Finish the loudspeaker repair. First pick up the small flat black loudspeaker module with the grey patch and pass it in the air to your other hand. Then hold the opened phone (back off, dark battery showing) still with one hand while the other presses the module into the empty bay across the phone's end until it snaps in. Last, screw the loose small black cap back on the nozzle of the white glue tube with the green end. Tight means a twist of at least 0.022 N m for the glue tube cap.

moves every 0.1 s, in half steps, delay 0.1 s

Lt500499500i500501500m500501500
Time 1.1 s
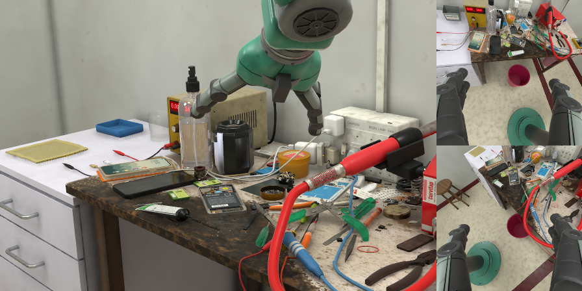C516 R512555470481569570598515511126t500425646i512574647m488574647e486474384 L386545561570569520543482412126t500575645i512426647m488426647e301473501

R500502503501498499500t500506500i500494500m500494500 L508504500t500494500i500506500m500506500
R500502506503496494500t500512500i500489500m500489500 L521510501500502503500t500488500i500512500m500512500
R501504510506492489500t500511500i500489500m500489500 L541518504501502507500t500489500i500511500m500511500
R504506513507488484500t500509499i500490499m500490499 L562524505503502508500t500491500i500511500m500511500
R506508517510486482500t500507500i500489500m500489500 L579530505501504510500t500493500i500511500m500511500
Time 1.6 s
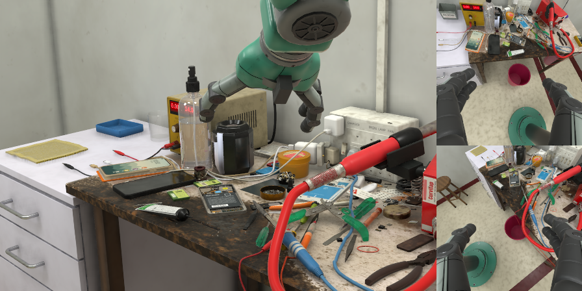C516 R512556472482568571598507518105t500438646i512560647m488560647e487476383 L395549562567572520542485411105t500562646i512440647m488440647e310471506

R504510521511482477500t500506500i500489500m500489500 L591538505503506511500t500495500i500511500m500511500
R503510523511480474500t500506500i500488500m500488500 L596540505504506513500t500494500i500511500m500511500
R504510524514478474500t500506500i500489500m500489500 L599542505504504513500t500493500i500511500m500511500
R506510525514478474500t500507500i500489500m500489500 L599542505503504511500t500492500i500511500m500511500
R507510524514480474500t500508500i500488500m500488500 L598542506503506511500t500492500i500511500m500511500
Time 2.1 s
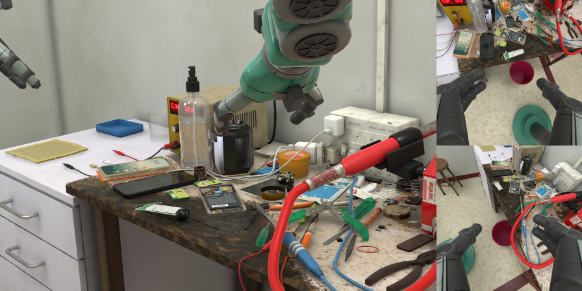C516 R513558479483563576592482536078t500448646i512543647m488543647e492483382 L420560564559579517539491408078t500552646i512457647m488457647e339469519

R506510523513480473500t500509500i500488500m500488500 L599544505503506514500t500492500i500512500m500512500
R506510523513480473500t500509500i500488500m500488500 L599542505504504513500t500491500i500512500m500512500
R504510524514480474500t500509500i500488500m500488500 L599540505504504513500t500491500i500512500m500512500
R506510525514480474500t500510500i500487500m500487500 L599544502503506511500t500491500i500513500m500513500
R507510524514480474500t500512500i500488500m500488500 L599542505503506511500t500489500i500511500m500511500
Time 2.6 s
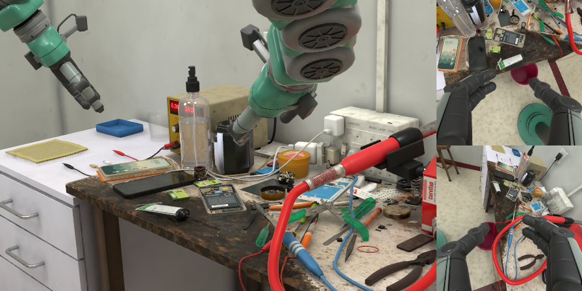C516 R515561485483557580576456548046t500462646i512525647m488525647e496493382 L447571566550585516534498406047t500538646i512475647m488475647e374472525

R507510524513480473500t500512500i500494500m500494500e516526510 L598544506503504514500t500488500i500506500m500506500
R506510523513480473500t500513500i500496500m500496500e516518515 L598544506504504513500t500487499i500504499m500504499
R504510524514480474500t500510500e516518515 L598542506503506511500t500493499
R507510524514480474500t500507498i500492498m500492498e517522517 L598544506503506511500t500493498i500507498m500507498
R506510525513478473500t500503500i500499500m500499500e517522520 L598544506504504513500t500497500i500501500m500501500
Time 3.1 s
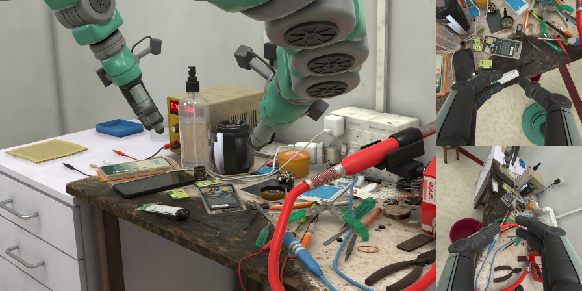C516 R517564492480552583552433554020t500479646i512516647m488516647e501499386 L474583567539591515528504404023t500523645i512483646m488483646e407482525

R506510525513478473500t500505499i500497499m500497499e516520521 L599544508504504513500t500496501i500499501m500499501
R506510523514480474500t500512496i500494497m500494497e516518521 L598542506503506511500t500497500i500501500m500501500
R506510523514480474500t500501500i500502500m500502500e516518524 L598544509503506511500t500488496i500508497m500508497
R506510525513480473500e514518525 L593548508503504511500t500499500i500499500m500499500
R506510525513480473500i500505502m500505502e516516530 L578552509503504508500i500496501m500496501
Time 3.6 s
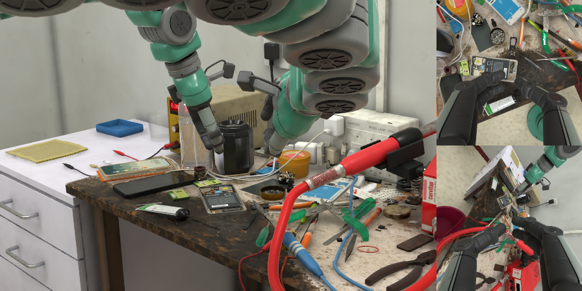C516 R518567500475546585518416551015t500483645i512515646m488515646e505504392 L503596569527595516522510403013t500516644i512486645m488486645e435500526

R506512525514480474500t500498501e517514531 L554558511501502504500
R507512524513480476500e516514532 L531558511
R506508523513480476500e514510531 L517548511
R504506518511484480500e511506525 L507530507
R503506511507490487500
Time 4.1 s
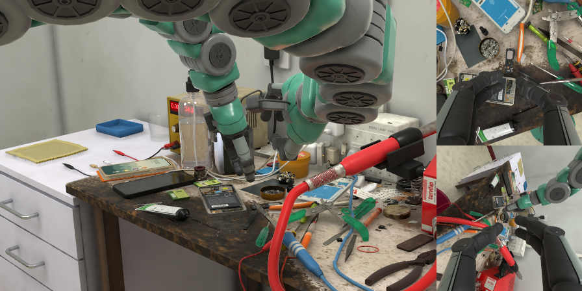C516 R520569505470543585493410543017t500482645i512517647m488517647e509507401 L510608571526595516521511403019t500519645i512482646m488482646e443514530

R501504507503494491500 L499504501
R500502506503496494500e503496508
R500502506501498496500e503496508
R501502504501496496500e501500507
hold
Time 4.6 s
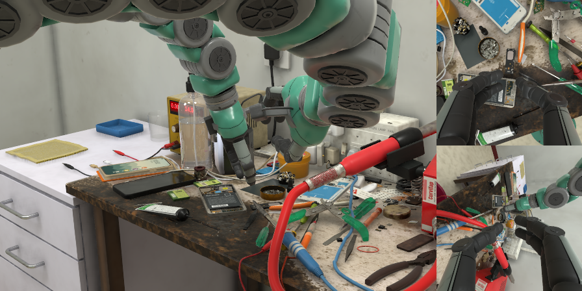C516 R520570507469543585486409540017t500482645i512517647m488517647e510507404 L510608571526595517522511403019t500519645i512482646m488482646e443514530

hold
L501502501499500501500
L510516504496502507500
L517532508493502513500
L521540510492500514500
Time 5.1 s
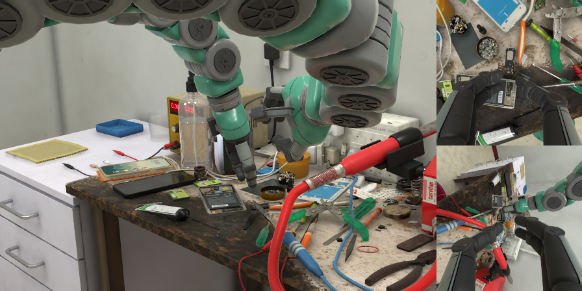C516 R520570507469542585486409540017t500482645i512517647m488517647e510507404 L512612572521597513520509402019t500519645i512482646m488482646e446521533

L521538510492500514500e537580522
L518536507492500511500e537580514
L513534507493500510500e531578508
L509528506496500507500
L506524503497500506500
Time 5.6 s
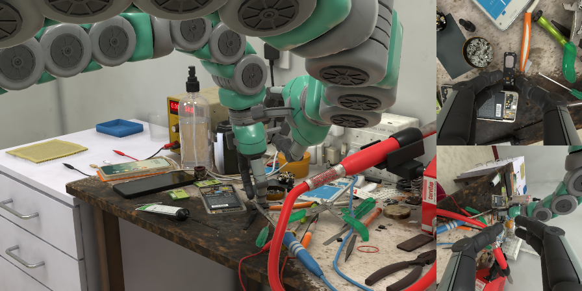C516 R520570507469542585486409540017t500482645i512517647m488517647e510507404 L515622574510599506520504402019t500519645i512482646m488482646e455542537

R500500500 L501518499499500504500
hold
hold
Li500501500m500501500
Lt500496500i500504500m500504500
hold
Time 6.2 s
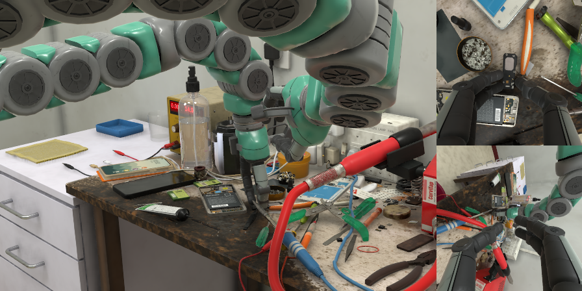C516 R520570507469542585486409540017t500482645i512517647m488517647e510507404 L516623574509599505520504402017t500518645i512483646m488483646e456547537

Lt500496500i500505500m500505500
Lt500496500i500505500m500505500
Lt500496500i500505500m500505500
Lt500496500i500500501m500499500
Lt500495500i500499500m500499500
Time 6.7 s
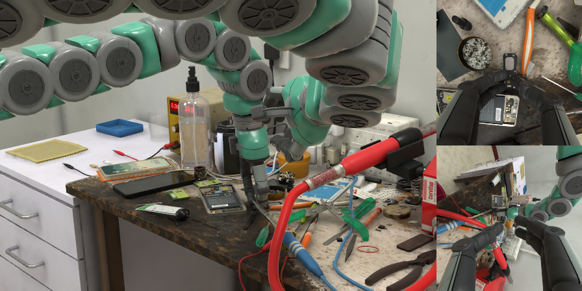C516 R520570507469542585486409540017t500482645i512517647m488517647e510507404 L515623574509599506520504402009t500513646i512487647m488486647e456547537

Lt500495500
Lt500495500
Lt500494499
Lt500496498i500506498m500504499
Lt500496498i500507498m500506498
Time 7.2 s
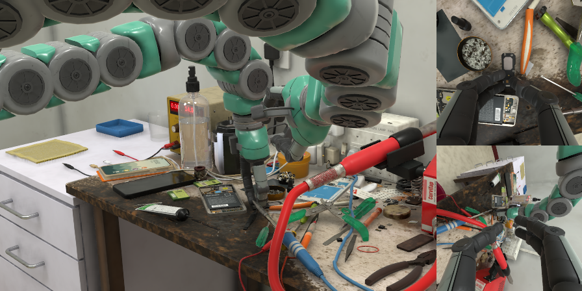C516 R520570507469542585486409540017t500482645i512517647m488517647e510507404 L515623574509599506520504402006t500509645i512486647m488485647e456547537

Lt500495497
Lt500494497i500508497m500506498
Lt500493497m500506498
Li500509497m500507498
Lt500491496
L499496499500500497500t500490495i500510496m500507497
L496486496503500494500e482448502
L491474494504500493500t500489495i500511496m500508497e473426499
L487460493504500487500t500488494i500511495m500509496e465414496
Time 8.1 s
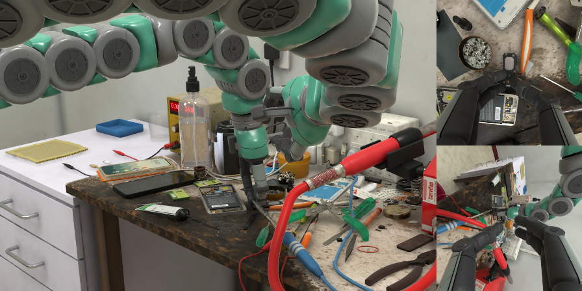C516 R520570507468542585486409540017t500482645i512517647m488517647e510507404 L515620573512599507520505402005t500509645i512487647m488488646e453537537

R500500500 L484454490503500483500e455412495
L479454490496496484500e453426499
L477456492482494487500
L480458494470494487500
L482464493465492490500
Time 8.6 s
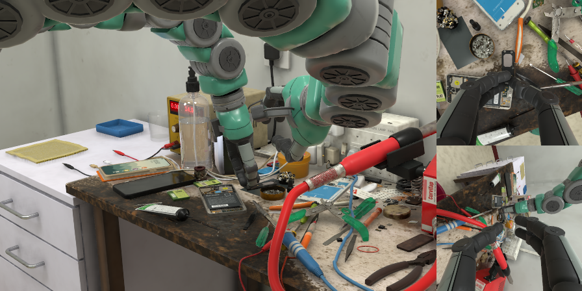C516 R520570507468542585486409540017t500482645i512517647m488517647e510507404 L510608571525597499524492403000t500507644i512496643m488485647e441520540

R500500500 L482466490463492492500
L482464493463494489500
L480464492463494489500
L482464493465492490500
R497500503 L480466492463492489500
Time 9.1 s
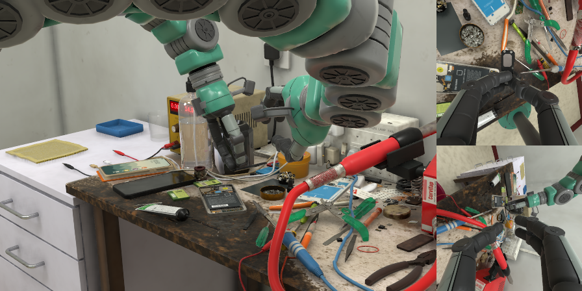C516 R520570507468542585486409540017t500482645i512517647m488517647e510507404 L505598567536588470528459413000t500507644i512497643m488485647e432518552

R493500510504496501500 L477468492465492488500
R487500518507492504500e507510521 L477470489466492486500
R480502528509490506500e512512534 L476470485466492486500
R478504537510488507500 L474472486466490486500
R473504544514486508500 L473472487467490485500
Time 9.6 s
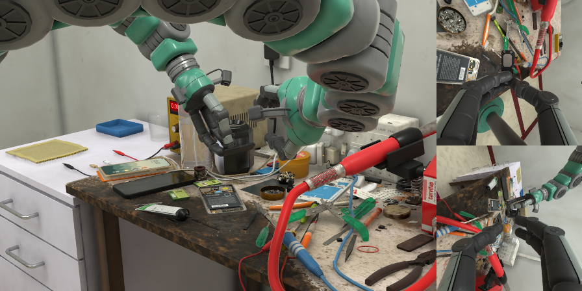C516 R516570512462537585486407534017t500482645i512517647m488517647e512510411 L499590564549571449528433432000t500507644i512497643m488485647e420518560

R466504548516484510500e513530558 L474472486469490483500
R464502551516484510500 L473474485469490483500
R465504550516482510500 L473474485469490483500
R468504550516482510500 L473476485466490483500
R465502550516484510500 L474474483466492483500
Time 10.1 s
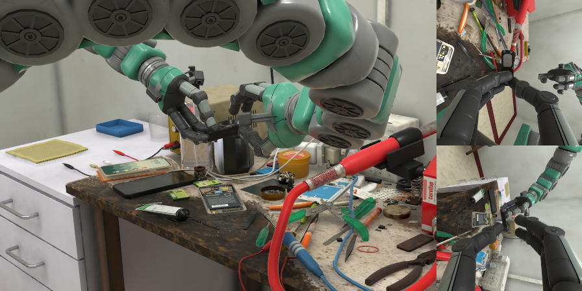C516 R507570525446521581490402519017t500482645i512517647m488517647e514520428 L492581559564545438521412457000t500507644i512497643m488485647e406520565

R465504550516484510500 L474474483469492483500
R466502548514484508500 L473474482469492483500
R468504544514484508500 L474472483469492483500
R473502538513486507500 L476476485472492486500
R479504530509490506500 L483482489479494490500
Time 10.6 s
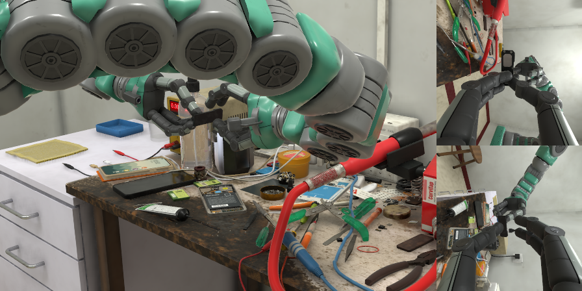C516 R497570538433506574497400505017t500482645i512517647m488517647e512532447 L486574554575515435508401487000t500507644i512497643m488485647e394525567

R487500521507494504500 L487490493484496493500
R493500516504498504500 L491494494489498494500
R494502509503498503500
L499500499499500499500
hold
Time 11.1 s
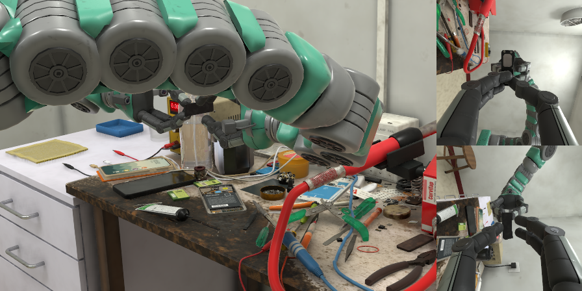C516 R494570542429500570500400500017t500482645i512517647m488517647e511535452 L483571553577504437503400498000t500507644i512497643m488485647e391527568

hold
L494504511507506499500
L492508523516510498500
L489510534521514498500
L486510537525518497500
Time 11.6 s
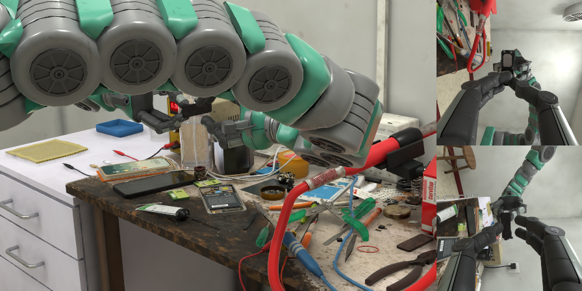C516 R494570542429500571500400500017t500482645i512517647m488517647e511535452 L481572557573510432502401488000t500507644i512497643m488485647e393528570

L489516531528520497500
L493520524530520498500
L496518521530520498500e526500517
L493518518528520497500e523498520
L492520520528520497500e519500518
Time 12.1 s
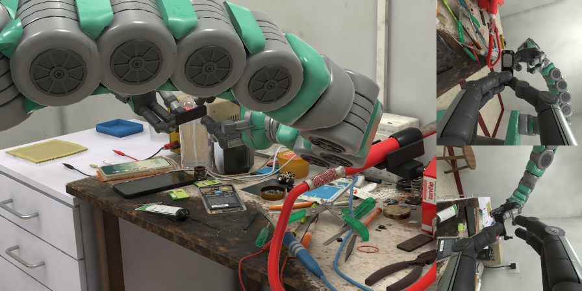C516 R494570542429500571500400500017t500482645i512517647m488517647e511535452 L478577564560528425495408461000t500507644i512497643m488485647e400529575

R500500500 L496520518528520497500e517500517
R499500501 L496520518530520498500e514498514
L494518520530518498500e513498510
L493520518528518497500e514502506
L494520520530520496500e514504503
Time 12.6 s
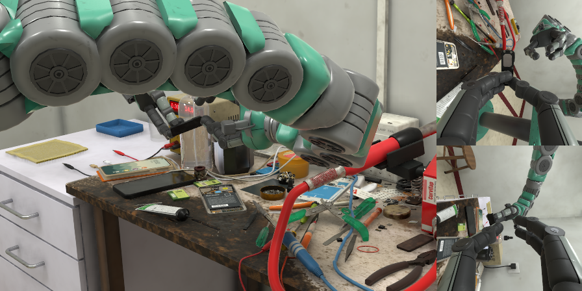C516 R494570542429500571500400500017t500482645i512517647m488517647e511535452 L477583569546548425483422440000t500507644i512497643m488485647e404529578

R500500500 L494520517530520498500
L494518517530520498500
L494518517528520497500
L493520518528520497500
L494518520531520497500
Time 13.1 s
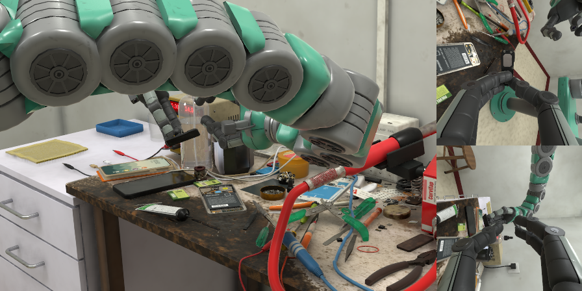C516 R494570542429500570500400500017t500482645i512517647m488517647e511535452 L475589574533567433468441425000t500507644i512497643m488485647e408529577

L494518517531520497500
L496522513530520498500
L496524513530520498500
L500528511530520498500
L504530507530520498500
